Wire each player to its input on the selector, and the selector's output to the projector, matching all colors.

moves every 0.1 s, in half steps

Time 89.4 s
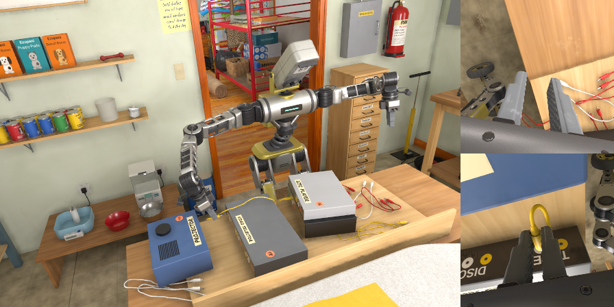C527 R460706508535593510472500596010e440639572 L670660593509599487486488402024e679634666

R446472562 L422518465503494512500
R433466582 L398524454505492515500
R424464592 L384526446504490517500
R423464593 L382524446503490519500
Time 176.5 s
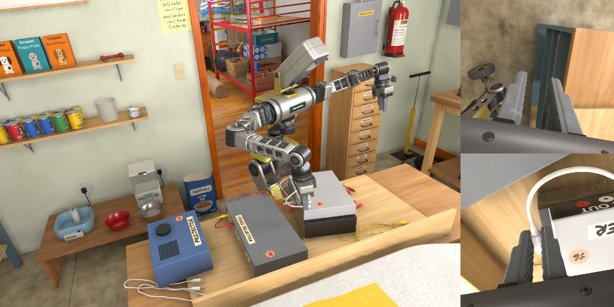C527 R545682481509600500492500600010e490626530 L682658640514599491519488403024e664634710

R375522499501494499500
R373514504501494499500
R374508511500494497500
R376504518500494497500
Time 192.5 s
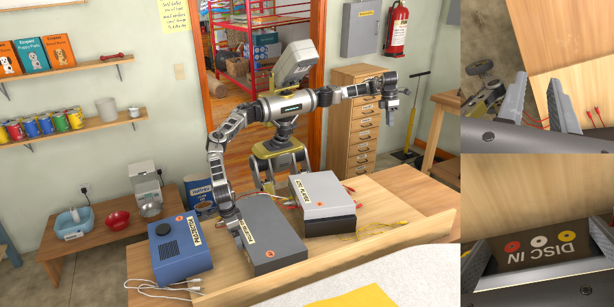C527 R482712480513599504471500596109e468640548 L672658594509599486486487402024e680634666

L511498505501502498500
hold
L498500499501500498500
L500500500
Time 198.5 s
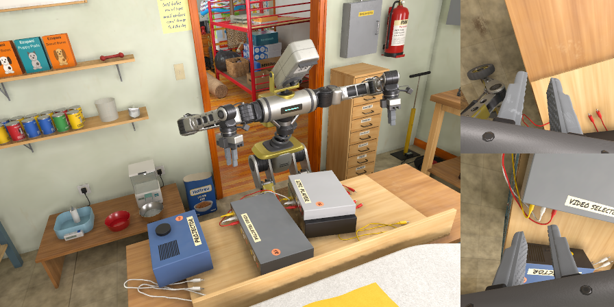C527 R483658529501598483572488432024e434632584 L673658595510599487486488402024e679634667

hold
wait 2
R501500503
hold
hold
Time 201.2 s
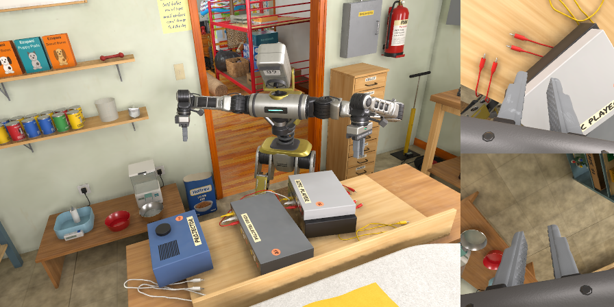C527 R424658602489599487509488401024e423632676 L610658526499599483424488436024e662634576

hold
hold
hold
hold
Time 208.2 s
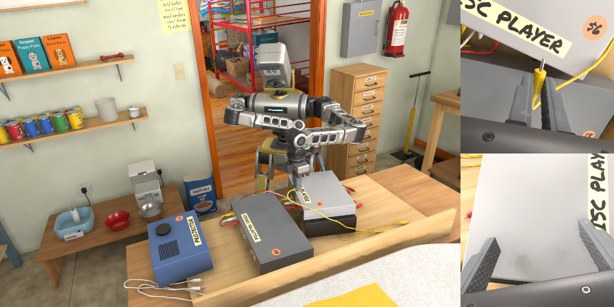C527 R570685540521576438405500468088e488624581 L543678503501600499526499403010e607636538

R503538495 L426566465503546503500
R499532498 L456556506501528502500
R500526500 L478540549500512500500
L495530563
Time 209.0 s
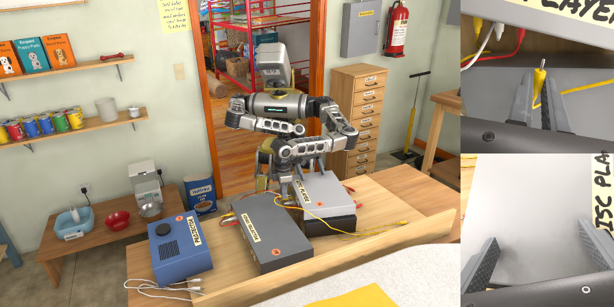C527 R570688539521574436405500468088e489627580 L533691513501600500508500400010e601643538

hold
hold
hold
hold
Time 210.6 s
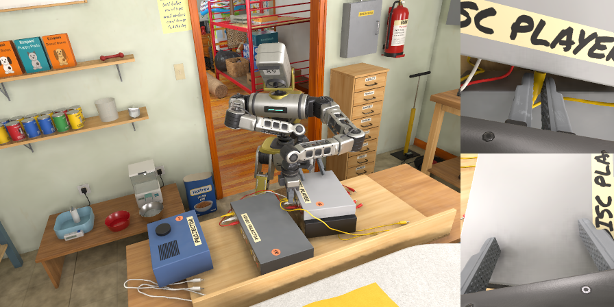C527 R570688539521574436405500468088e489627580 L540697513499600500507500400010e608646539

L506502498
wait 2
R497526499 L514502498
R496528499 L523502499
R491530499 L527502500
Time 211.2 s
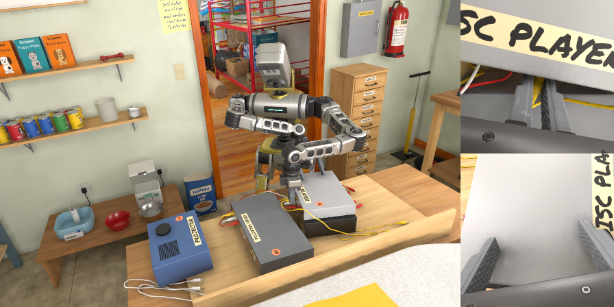C527 R570688539522574436405500468088e489627580 L541697513498600500507500400010e610646539

R487530498 L529502499
R487532498 L529502499
hold
hold
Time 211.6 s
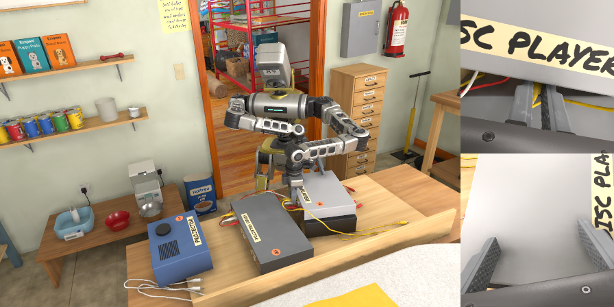C527 R570688539522573436406500467087e489627580 L542697514496600499506499400010e612646539

R489530497 L516504497
R489530499 L510504497
R494528502 L503502497
R497526503 L499502496501498496500
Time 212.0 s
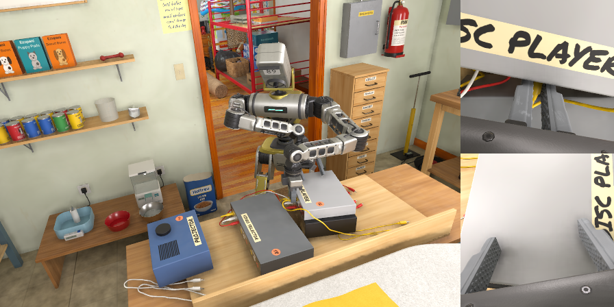C527 R570688539522573436406500467087e488628580 L542697514499600500507500400010e611646539

R497526505 L499502496
hold
hold
L499502496500500500514
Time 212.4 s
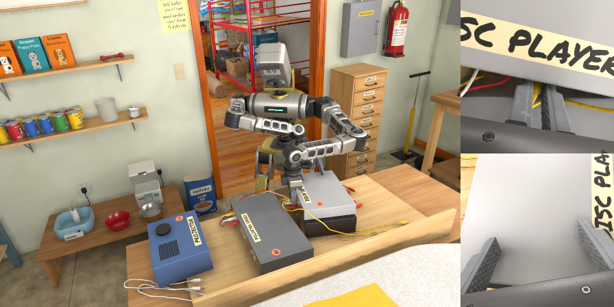C527 R570688539522573436406500467087e488628580 L542697513500600500508500400010e610646539

hold
hold
hold
L496488499
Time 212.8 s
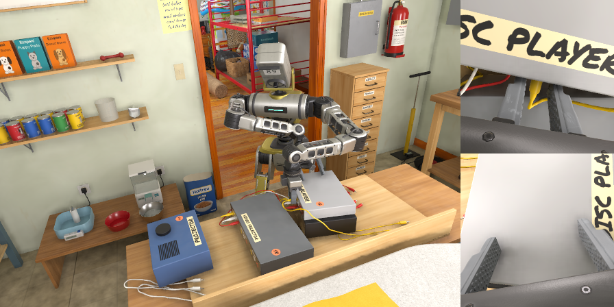C527 R570688539522573436406500467087e488628580 L542697513500600500508500400024e610646539

L489466497
R497518505 L495444491501492502500
R499504503 L511430482500478506500
R499484503507502502460 L535436465497460511500
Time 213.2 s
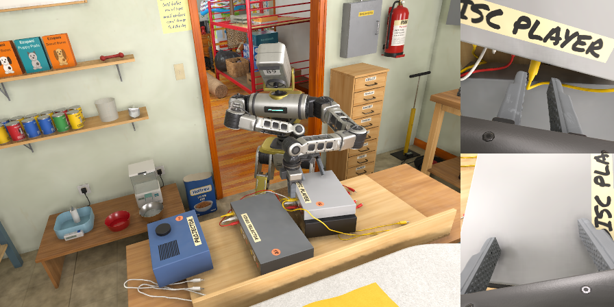C527 R569688539522574437405500468088e488627580 L542687511498600500515500401024e609641538

R497460503504500501460e497468505 L555458450495440516500
R474450511505494503460e470460510 L571476441492428520500
R436460529510484505477 L576482437489424518500
R403472544513476508500 L574480436487424517500
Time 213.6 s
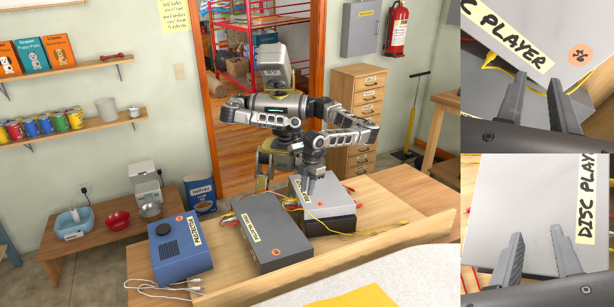C527 R564679543523578442407500463024e480621582 L556679500487599490560500420024e623640542

R387480554516472512500 L576480435484424516500
R384484557517470513500 L580480434481424513500
R384486557517470513500e383480568 L581478434480424511500
R381486555515470514500e391482578 L578476437479426507500
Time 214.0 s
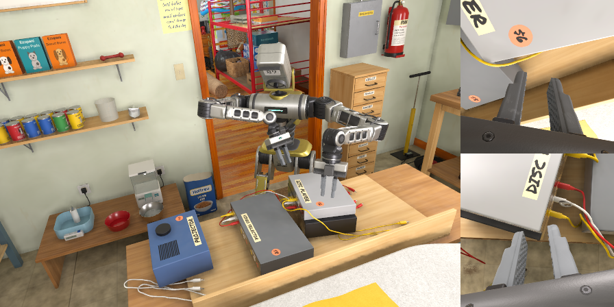C527 R539675554527586456417497444024e455616594 L572675486488595470593500464024e633639547

R379484556515470514500 L577474439480430504500
R378484557514470517500 L566476449484440501500
R378484557514468518500 L550482465487456500500
R379484556513468519500 L529490480491474499500
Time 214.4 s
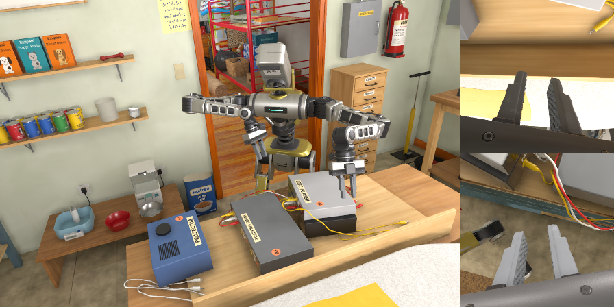C527 R517672564526591469430495429024e435616613 L585670476501590457600500504024e635638548

R377484555511468520500
R377484555511468520500e451510602
R375484555511470520500e460512603
R375484555509470520500e470516600 L500500500
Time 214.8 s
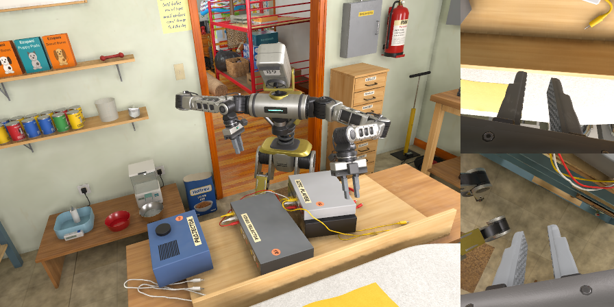C527 R488668578518597482451493413024e424619635 L588669474505589455599500512024e635638548

R374482554507468521500
R374482554505468522500
R374482554505468522500
R374482552503468522500
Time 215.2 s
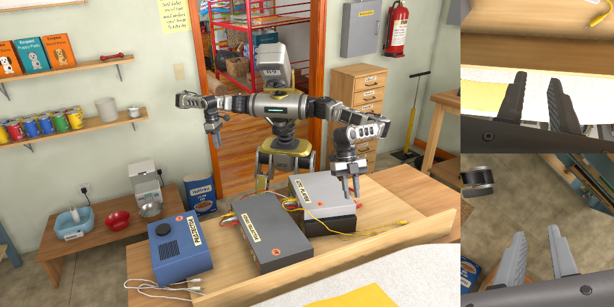C527 R462664589507599488473490404024e420624655 L588669474505589455599500511024e635638548

R374482552501468523500
R376482551501470523500
R378482550501470523500
R392484544500474519500
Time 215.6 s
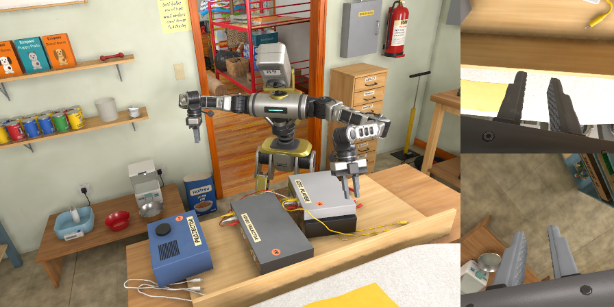C527 R437660599495599488497488401024e422630671 L588669474505589455599500511024e635638548

R418488533499480515500
R449494519499488511500
R477498507
hold
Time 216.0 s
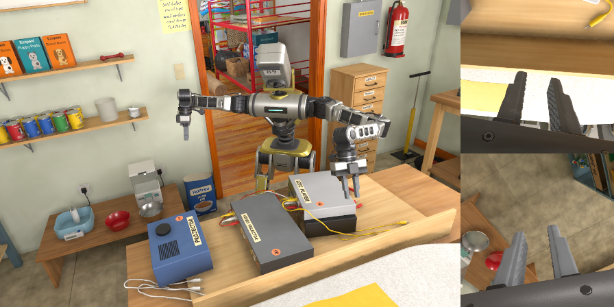C527 R425658604489599487508487401024e423633677 L588669474505589455599500511024e635638548

hold
R500500500
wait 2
L499500503
hold
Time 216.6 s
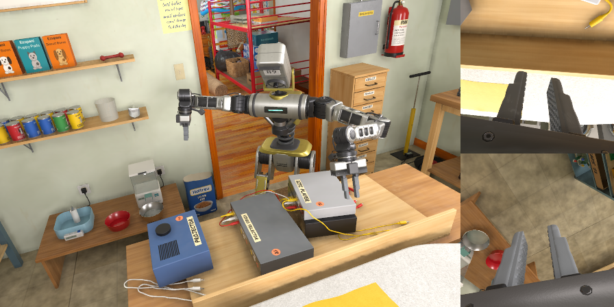C527 R425658604489599487508488401024e423633677 L588669474505589455599500511024e635638548

hold
hold
L513514500504506501500
L528532501507514502500
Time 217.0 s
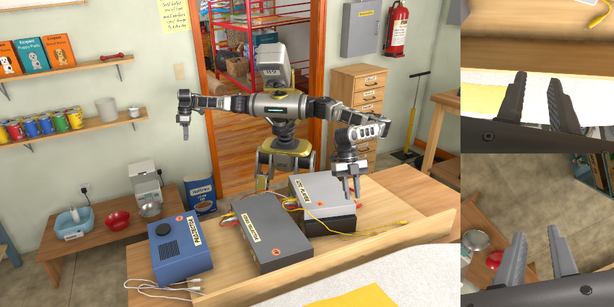C527 R425658604489599487508488401024e423633677 L588670474504590456600500510024e636638548

L547554503513524500500
L563572505515532499500
L575584503518538498500
L579588504518540498500
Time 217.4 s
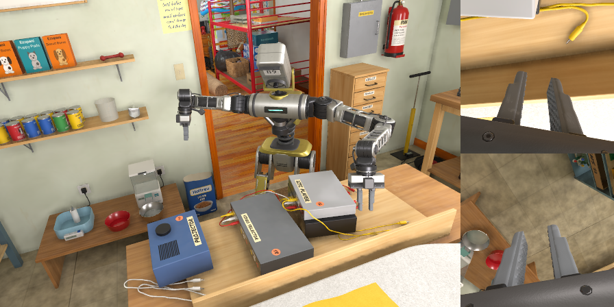C527 R425658604489599487508488401024e423633677 L601684475496594466599500488024e643641553

L577584504518540496500
L571578504515538495500
L556560505513530496500
L539542502510520497500
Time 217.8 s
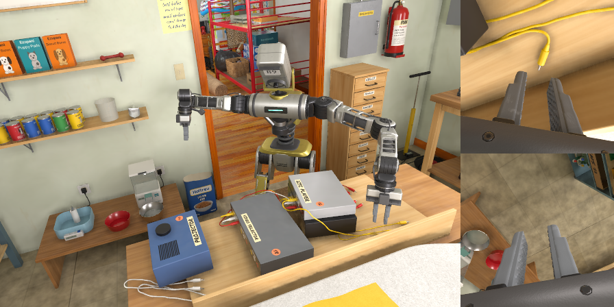C527 R425658604489599487508488401024e423633677 L617701476491598480592501461024e645645555

L520520502
hold
hold
hold
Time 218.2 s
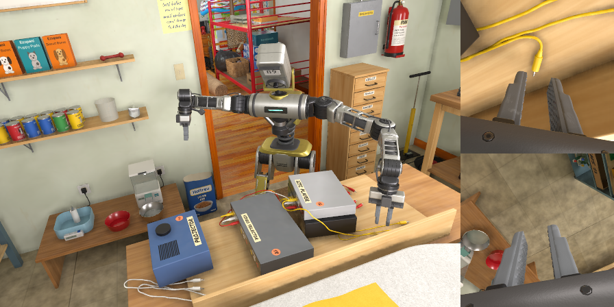C527 R425658604489599487508488401024e423633677 L618703476491598481591501459024e644646555

L498526492
L494554487
L491572486
L493570485499500498500e474518485
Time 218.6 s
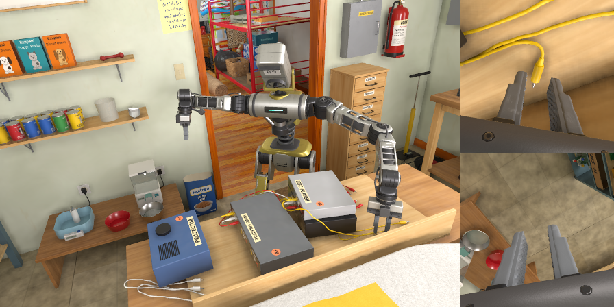C527 R425658604489599487508488401024e423633677 L617714474491598482591500459024e641649553

L496556489
L498534492
L500518500
hold
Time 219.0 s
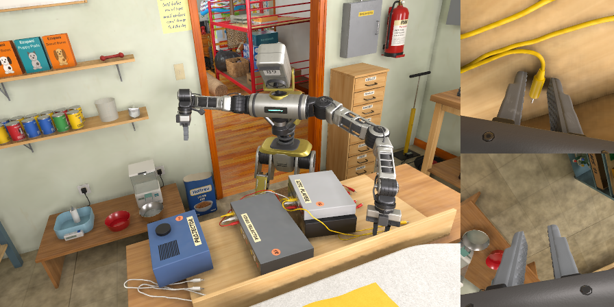C527 R425658604489599487508488401024e423633677 L617721473492598481591500459024e638651551

hold
L500502500500500500476
hold
hold
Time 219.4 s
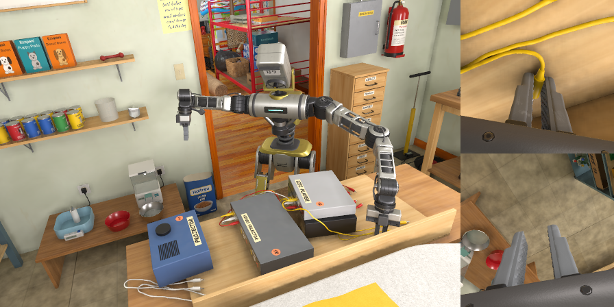C527 R425658604489599487508488401024e423633677 L616721473492598481591500459010e638651552

hold
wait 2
L499476498
L496450495
L491422492
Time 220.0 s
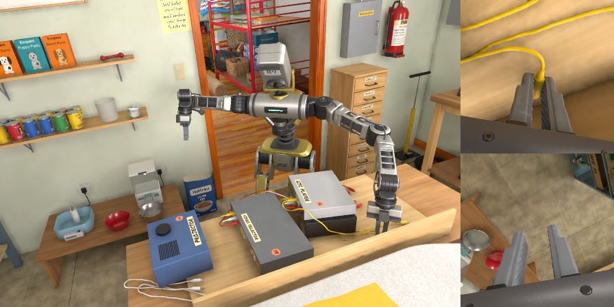C527 R425658604489599487508488401024e423633677 L616714472492598481591500459010e639650552

L485412492500498500500
L475408489500492500500
L460414488500486500500
L432422484500472500500
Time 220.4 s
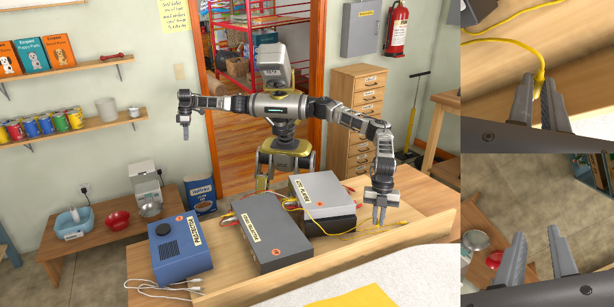C527 R425658604489599487508488401024e423633677 L609695470493598480594500466010e637644550

R500500500 L407428480500460500500
L389438477501452502500
L384448479499450503500
L377466485495448504500
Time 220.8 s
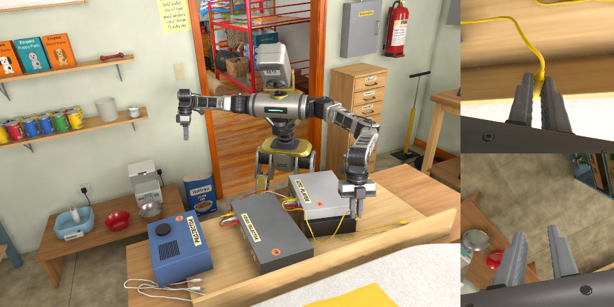C527 R425658604489599487508488401024e423633677 L586683465499598478600501501010e622639542

L372480489490446508500
L370492494486446509500
L370498500486448509500
L370504513490450508500
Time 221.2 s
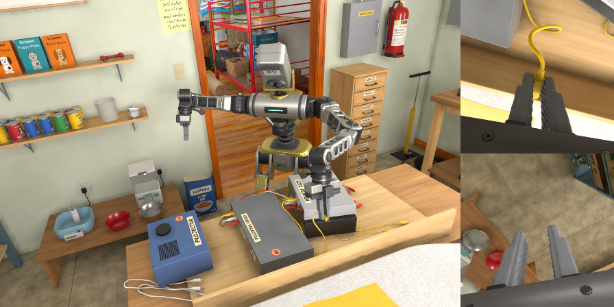C527 R425658604489599487508488401024e423633677 L562681464503596471594507534010e603637537

L374510526494450508500
L382516545502448506500
L393520564508444504500
L406524587513440502500
